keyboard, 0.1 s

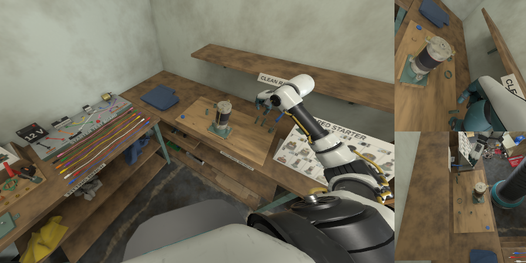R 328 449 516, 19 98 9, -42 0 91, 17, tips 15 24 124, 15 70 126, 6 43 74, -10 40 66, -21 39 60. Base. Head -15 50. Camera 724, 0 77 64, 100 0 0

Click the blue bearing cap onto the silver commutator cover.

> d1 s1 B 2 0 0.0
